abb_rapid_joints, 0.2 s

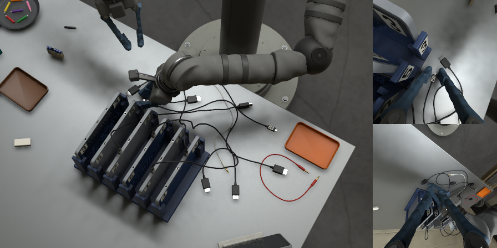R joints 125 53 -127 125 -97 56 -160, 480 -162 1020, 25 34 -91, -54 82 16, 17. L joints 62 11 -69 82 -137 86 -42, 564 -110 868, 9 -46 -88, -98 -19 0, 18. Camera 1143 287 2444, -33 -15 -93, -37 93 -2
T_ROB_R: MoveAbsJ [125.2,52.9,-126.8,124.9,-97.1,56.1,-160.5], vmax, fine, tool0;
T_ROB_R: g_MoveTo 17.0;
T_ROB_L: MoveAbsJ [61.6,11.5,-69.2,81.7,-136.9,85.8,-42.1], vmax, fine, tool0;
T_ROB_L: g_MoveTo 17.5;

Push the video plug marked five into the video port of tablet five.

T_ROB_L: MoveAbsJ [61.3,11.4,-69.0,81.6,-137.2,85.8,-42.3], vmax, fine, tool0;
T_ROB_L: g_MoveTo 0.4;
